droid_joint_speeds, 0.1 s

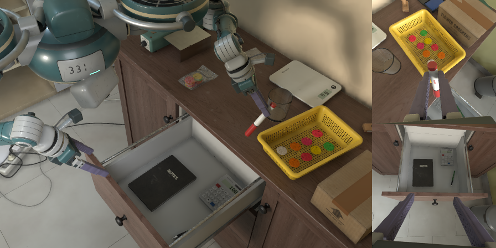R joints 70 34 -55 93 -84 90 -45, 357 -49 951, -7 53 -85, 98 17 3, 80. L joints 93 72 -83 99 60 -92 -93, 402 440 978, 34 43 -84, 87 -47 11, 16. Torso joints 504. Camera 1005 -91 1757, -61 28 -74, 42 91 0

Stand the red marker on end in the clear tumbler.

[0.00, 0.00, 0.00, -0.01, 0.00, 0.00, 0.00, 0.00, -0.02, 0.85, 0.05, 0.45, -0.32, 0.36, -0.83, 0.99, 0.000]
